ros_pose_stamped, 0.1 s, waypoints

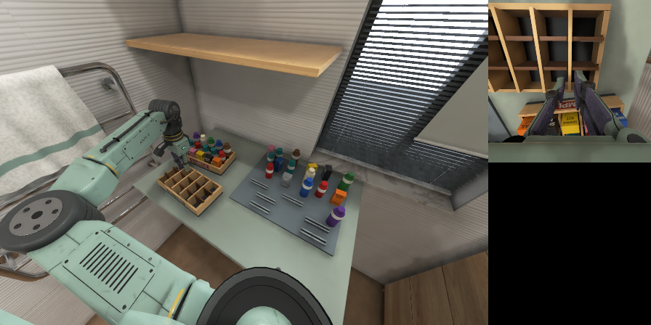R 634 388 65, 0 0 -100, 36 93 0, 16. Base. Camera 235 22 546, 70 19 -69, 26 -96 0
pose: {position: {x: 0.6337, y: 0.3876, z: 0.0648}, orientation: {x: 0.181, y: 0.983, z: 0.000, w: 0.001}}
gripper: {position: 0.0160}
base: {forward: 0.0000, left: 0.0000, turn_left: 0.000}

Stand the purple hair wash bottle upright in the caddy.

pose: {position: {x: 0.6363, y: 0.3781, z: 0.1044}, orientation: {x: 0.180, y: 0.984, z: 0.001, w: -0.004}}
base: {forward: -0.0003, left: 0.0006, turn_left: 0.000}
